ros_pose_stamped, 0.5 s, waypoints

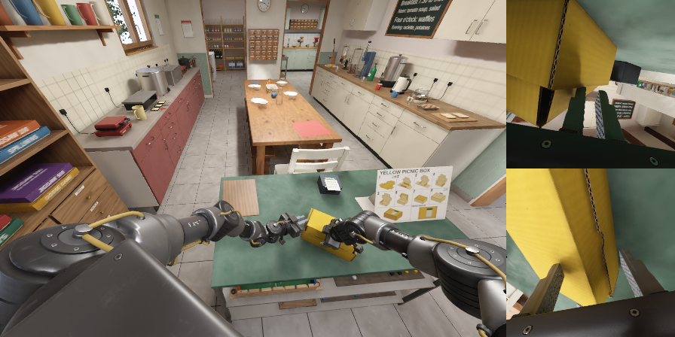R 646 -18 103, 37 22 -90, -92 -3 -38, 71. L 688 98 85, 85 -44 -28, 46 89 0, 14. Base. Head 32 40. Camera 120 45 841, 65 41 -64, 53 -85 0
right_pose: {position: {x: 0.6462, y: -0.0182, z: 0.1034}, orientation: {x: -0.713, y: 0.666, z: -0.062, w: 0.210}}
right_gripper: {position: 0.0710}
left_pose: {position: {x: 0.6881, y: 0.0978, z: 0.0849}, orientation: {x: 0.188, y: 0.779, z: -0.143, w: 0.581}}
left_gripper: {position: 0.0139}
base: {forward: 0.0000, left: 0.0000, turn_left: 0.000}
head: {pan: 0.557, tilt: 0.692}

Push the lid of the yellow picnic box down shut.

right_pose: {position: {x: 0.6393, y: -0.0166, z: 0.0684}, orientation: {x: -0.715, y: 0.673, z: -0.036, w: 0.184}}
right_gripper: {position: 0.0704}
left_pose: {position: {x: 0.6873, y: 0.0983, z: 0.0769}, orientation: {x: 0.189, y: 0.785, z: -0.138, w: 0.573}}
left_gripper: {position: 0.0140}
head: {pan: 0.554, tilt: 0.694}
